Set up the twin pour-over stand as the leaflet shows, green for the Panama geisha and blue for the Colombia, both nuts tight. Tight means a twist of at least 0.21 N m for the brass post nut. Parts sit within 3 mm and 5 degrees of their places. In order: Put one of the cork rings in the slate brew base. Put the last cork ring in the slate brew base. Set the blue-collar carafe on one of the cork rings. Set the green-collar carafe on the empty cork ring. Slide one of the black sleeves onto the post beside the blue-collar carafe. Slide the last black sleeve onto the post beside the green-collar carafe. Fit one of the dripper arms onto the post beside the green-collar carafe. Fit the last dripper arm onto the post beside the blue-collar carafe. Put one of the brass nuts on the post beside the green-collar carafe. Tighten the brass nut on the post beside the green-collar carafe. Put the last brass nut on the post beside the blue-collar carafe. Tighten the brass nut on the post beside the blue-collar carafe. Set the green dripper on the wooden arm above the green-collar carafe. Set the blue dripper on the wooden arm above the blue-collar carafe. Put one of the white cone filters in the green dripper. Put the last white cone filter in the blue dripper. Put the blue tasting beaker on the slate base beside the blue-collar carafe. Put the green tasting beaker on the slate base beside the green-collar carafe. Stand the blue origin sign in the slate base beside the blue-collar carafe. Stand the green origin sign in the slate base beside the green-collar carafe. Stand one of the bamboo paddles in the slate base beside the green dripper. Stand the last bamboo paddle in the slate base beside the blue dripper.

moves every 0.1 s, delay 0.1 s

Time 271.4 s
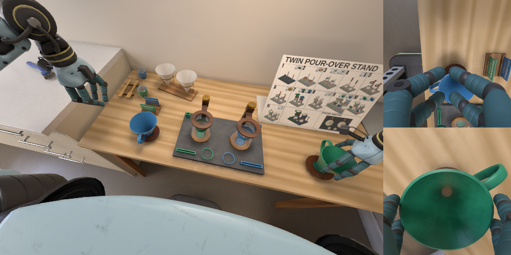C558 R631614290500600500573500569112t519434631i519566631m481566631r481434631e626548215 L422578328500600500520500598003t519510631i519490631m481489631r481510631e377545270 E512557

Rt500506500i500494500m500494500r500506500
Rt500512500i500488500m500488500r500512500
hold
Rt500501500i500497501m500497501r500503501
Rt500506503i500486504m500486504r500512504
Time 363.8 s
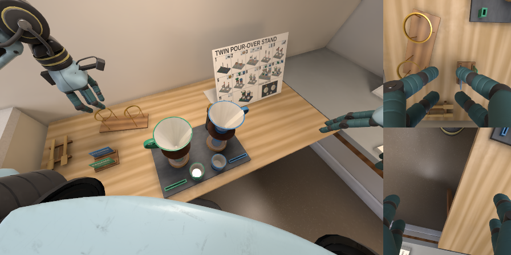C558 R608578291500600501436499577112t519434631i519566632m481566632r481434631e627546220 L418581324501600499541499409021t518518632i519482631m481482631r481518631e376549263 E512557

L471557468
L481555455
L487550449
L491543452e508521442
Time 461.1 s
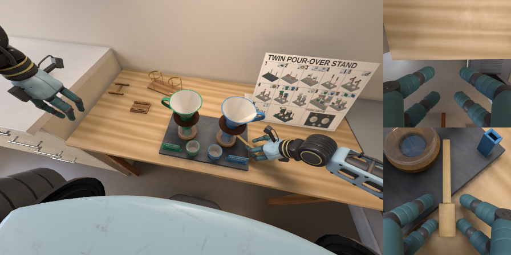C558 R566630309466585541577500564031t519477631i519523631m481520632r481479631e627559228 L405579316500600500598500479030t518523631i519477632m481483631r481517631e375556253 E512557

Rr500502500
Rm500497500r500503500
Rm500498500
Rr500503499
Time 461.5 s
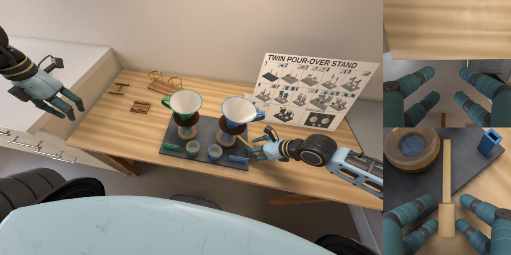C558 R566630309466585541577500564031t519477631i519523631m481518631r481480632e627559228 L405579316500600500598500479030t518523631i519477632m481483631r481517631e375556253 E512557

Rm500497499r500503499
Rm500496499r500504499
hold
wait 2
R501496499
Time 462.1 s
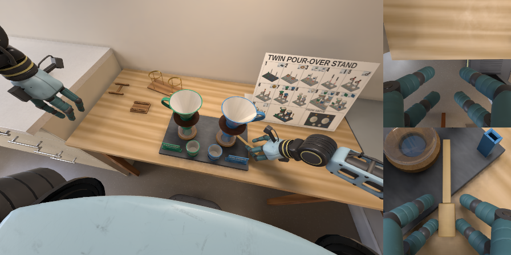C558 R566630309466585541577500564031t519477631i519523631m481518632r481481632e627559228 L405579316500600500598500479030t518523631i519477632m481483631r481517631e375556253 E512557

R501491499
R503480498
R505469496
R509456495
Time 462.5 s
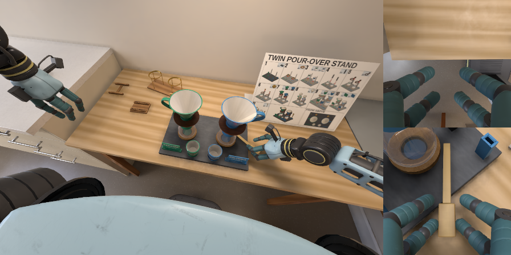C558 R566627309466585541577500563031t519477631i519523631m481518632r481481632e627558227 L405579316500600500598500479030t518523631i519477632m481483631r481517631e375556253 E512557

R511447493
R512440494
R512437496
R509437498
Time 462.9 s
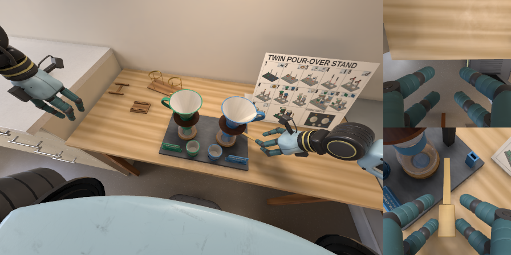C558 R570611308467585541577500563031t519477631i519523631m481518632r481481632e627551221 L405579316500600500598500479030t518523631i519477632m481483631r481517631e375556253 E512557

R506442500
R503453501500500501500
R501466501
R501480501
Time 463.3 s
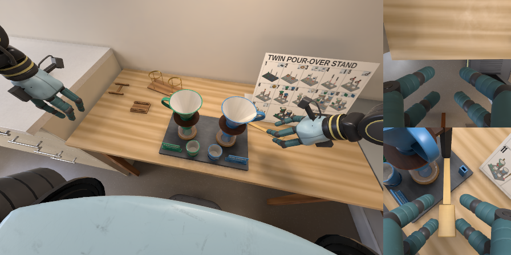C558 R572592308466585541578500563031t519477631i519523631m481518632r481481632e627547218 L405579316500600500598500479030t518523631i519477632m481483631r481517631e375556253 E512557

hold
hold
hold
R500499499
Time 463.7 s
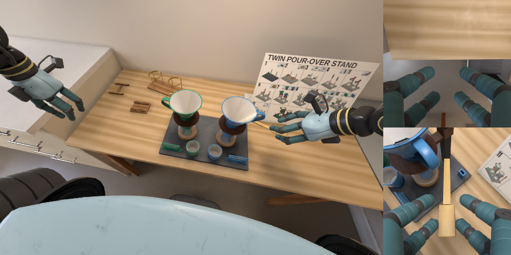C558 R572590308466585541577500563031t519477631i519523631m481518632r481481632e627547218 L405579316500600500598500479030t518523631i519477632m481483631r481517631e375556253 E512557

hold
hold
Rm500497499
hold
Rr500503499
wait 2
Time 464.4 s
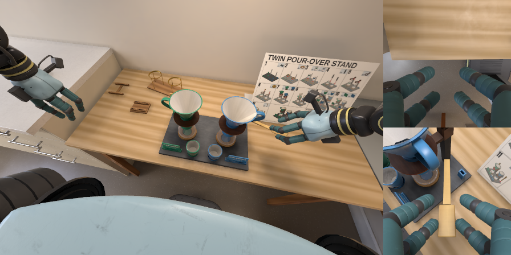C558 R572590308466585541577500563031t519477631i519523631m481518632r481481632e627547218 L405579316500600500598500479030t518523631i519477632m481483631r481517631e375556253 E512557

hold
hold
R501500499
hold
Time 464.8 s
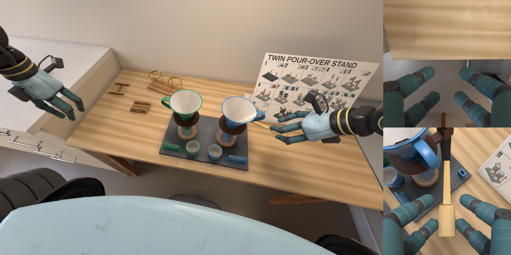C558 R572590308466585541577500563031t519477631i519523631m481518632r481481632e627547218 L405579316500600500598500479030t518523631i519477632m481483631r481517631e375556253 E512557

hold
hold
hold
Rm500498499r500502499
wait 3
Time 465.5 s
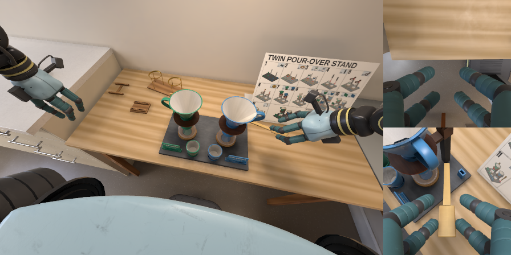C558 R572590308466585541577500563031t519477631i519523631m481518631r481481631e627547218 L405579316500600500598500479030t518523631i519477632m481483631r481517631e375556253 E512557

hold
hold
hold
R500499499
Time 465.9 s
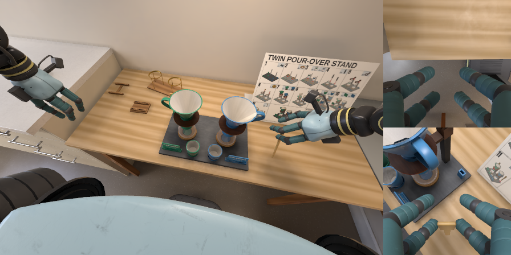C558 R572590308466585541577500563031t519477631i519523631m481518631r481481631e627547218 L405579316500600500598500479030t518523631i519477632m481483631r481517631e375556253 E512557

R500496499499501500500
R500490500497503500500
R499480502493507500500
R498470505489511499500
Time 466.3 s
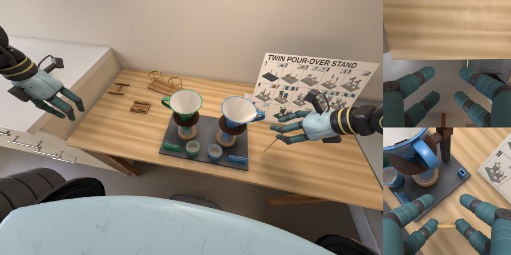C558 R572589308467585541578501562031t519477631i519523631m481518631r481481631e627547219 L405579316500600500598500479030t518523631i519477632m481483631r481517631e375556253 E512557

R497462510485515499500e501506549
R495458516483517498500e497504563
R493461525482519498500e491500573
R490467532482520497500e483496580
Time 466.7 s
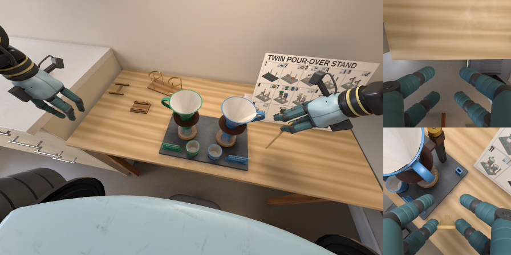C558 R571578312473591531587509548031t519477631i519523631m481518631r481481631e627549236 L405579316500600500598500479030t518523631i519477632m481483631r481517631e375556253 E512557

R488477540482521496500e476495580
R486487544482521495500e469492575 Le500499500
R486498546483521494500
R486508547484521493500
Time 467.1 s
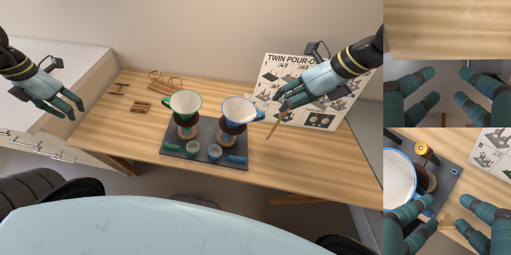C558 R569571322480596519595514529031t519477631i519523631m481518631r481481631e621548254 L405579316500600500598500479030t518523631i519477632m481483631r481517631e375556253 E512557

R487517544485522492500
R488525540486522492500
R490532534487521491500
R492537528488519492500
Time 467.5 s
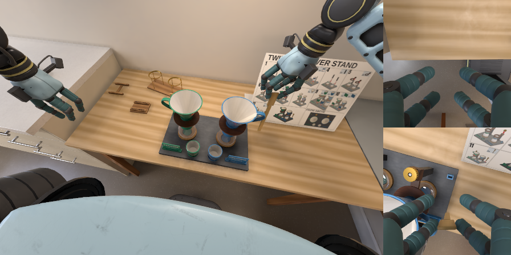C558 R565575335490599504599510505031t519477631i519523631m481518631r481481631e609546272 L405579316500600500598500479030t518523631i519477632m481483631r481517631e375556253 E512557

R495536520491515493500
R497533513494511494500
R499525506497507496500
R500518502
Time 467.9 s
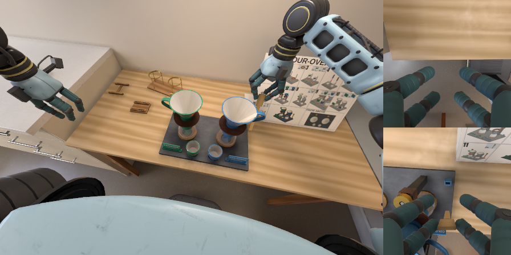C558 R562586343498600493599501485031t519477631i519523631m481518631r481481631e599549281 L405579315500600500598500479030t518523631i519477632m481483631r481517631e375556253 E512557

hold
hold
hold
R501500499501500500500
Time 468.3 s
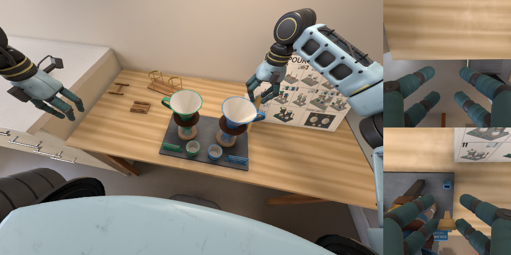C558 R562590344499600492599499483031t519477631i519523631m481518631r481481631e599550282 L405579316500600500598500479030t518523631i519477632m481483631r481517631e375556253 E512557

hold
hold
hold
hold
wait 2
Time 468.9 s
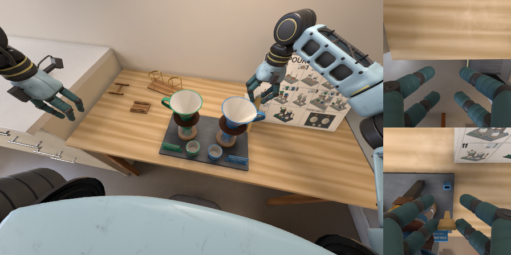C558 R562590344499600493599500483031t519477631i519523631m481518631r481481631e599550281 L405579316500600500598500479030t518523631i519477632m481483631r481517631e375556253 E512557

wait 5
R501499499504500499500
R501498500508501499500
R502497501514501498500
R502496502517502497500e517498486
R503496502520502496500
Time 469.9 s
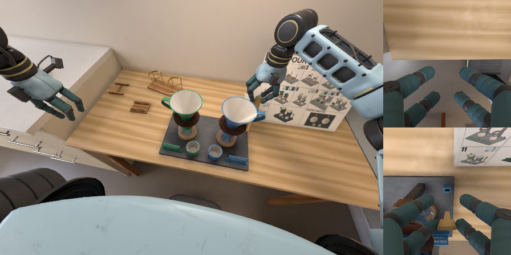C558 R562590344500600499598499482031t519477631i519523631m481518631r481481631e601550280 L405579316500600500598500479030t518523631i519477632m481483631r481517631e375556253 E512557

R503496503520502496500
R502496502519502497500
R502497502516501498500
hold
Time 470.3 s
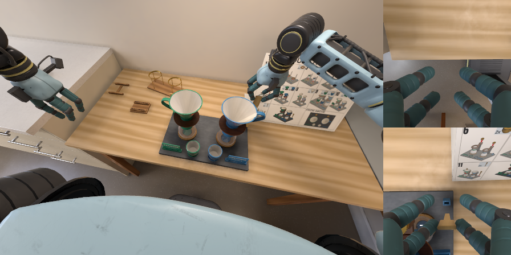C558 R563588346505598520598499480031t519477631i519523631m481518631r481481631e607550275 L405579316500600500598500479030t518523631i519477632m481483631r481517631e375556253 E512557

hold
R501499499502500500500
hold
hold
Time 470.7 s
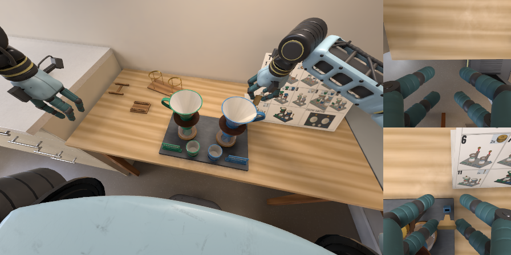C558 R563588347506596529598500480031t519477631i519523631m481518631r481481631e609550273 L405579316500600500598500479030t518523631i519477632m481483631r481517631e375556253 E512557

hold
R500499499502500499500
R500500499504500499500
R500500499506500499500
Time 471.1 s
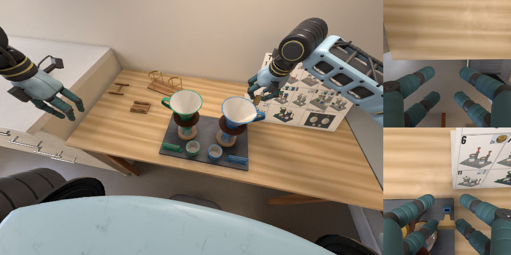C558 R563588347506595529598500480031t519477631i519523631m481518631r481481631e609550273 L405579316500600500598500479030t518523631i519477632m481483631r481517631e375556253 E512557

R500500498507500499500
hold
hold
hold
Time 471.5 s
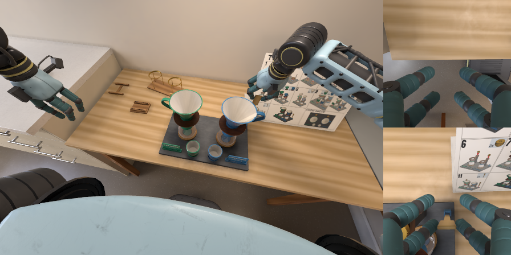C558 R563588347507593535598500480031t519477631i519523631m481518631r481481631e610551271 L405579316500600500598500479030t518523631i519477632m481483631r481517631e375556253 E512557

hold
R501500501500500499500
R501500502
hold
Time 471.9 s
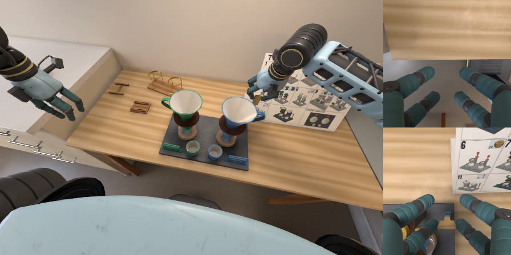C558 R563588347508593536598500480031t519477631i519523631m481518631r481481631e610551272 L405579316500600500598500479030t518523631i519477632m481483631r481517631e375556253 E512557

R501500501
hold
hold
hold
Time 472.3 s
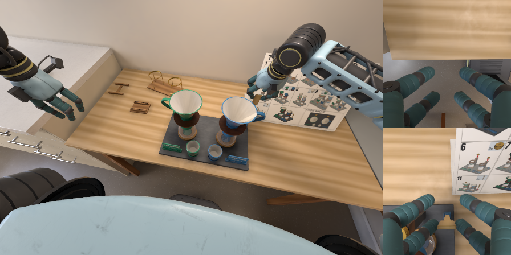C558 R563588348508593536598499480031t519477631i519523631m481518631r481481631e610551272 L405579316500600500598500479030t518523631i519477632m481483631r481517631e375556253 E512557

R501500498
hold
R501501498
R500503498
R500505498
R500506498
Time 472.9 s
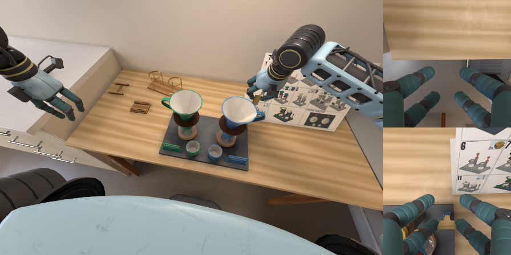C558 R563589347508593536598499480031t519477631i519523631m481518631r481481631e610551272 L405579316500600500598500479030t518523631i519477632m481483631r481517631e375556253 E512557

R501506499
R501505499
hold
hold
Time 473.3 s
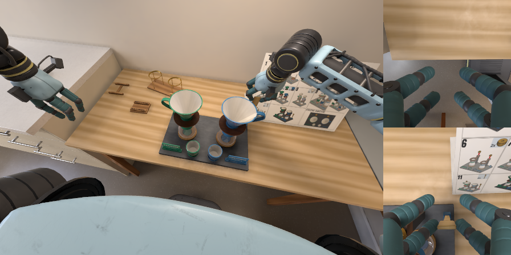C558 R563591347508593536598499480031t519477631i519523631m481518631r481481631e610552271 L405579316500600500598500479030t518523631i519477632m481483631r481517631e375556253 E512557

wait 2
R500502496497500501500
R500504493493500502500
R499506491490500502500
R499508490489500503500
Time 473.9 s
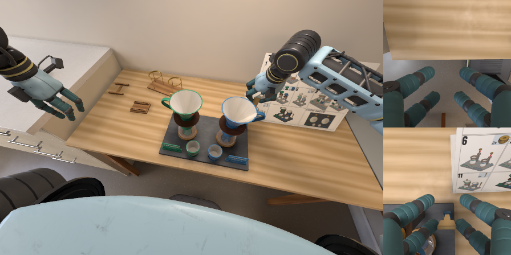C558 R563592346507594532598500480031t519477631i519523631m481518631r481481631e609552272 L405579316500600500598500479030t518523631i519477632m481483631r481517631e375556253 E512557

R499510492489500503500
R500511493488500503500
R500512495488500503500
R501512497488500502500
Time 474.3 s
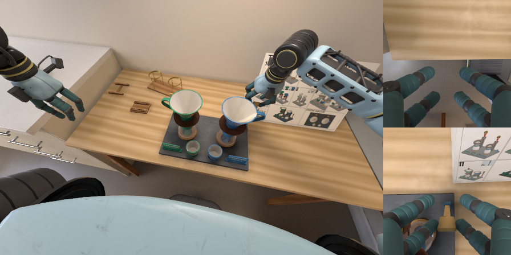C558 R563595344504598521598500480031t519477631i519523631m481518631r481481631e608553274 L405579316500600500598500479030t518523631i519477632m481483631r481517631e375556253 E512557

R501511498490500502500
R500508499492500502500
R501506499493500502500
R501505499495500501500
